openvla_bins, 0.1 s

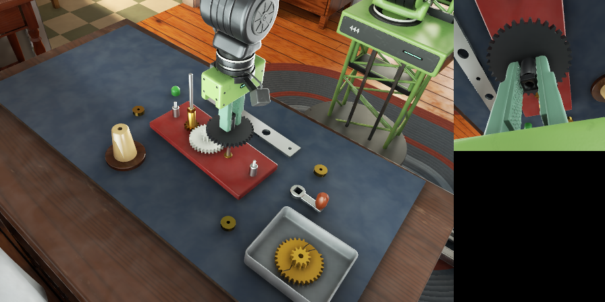R 6 -48 720, -5 69 73, -70 50 -52, 17. Camera 606, 5 -69 -73

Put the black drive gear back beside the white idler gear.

129 129 129 128 128 128 0
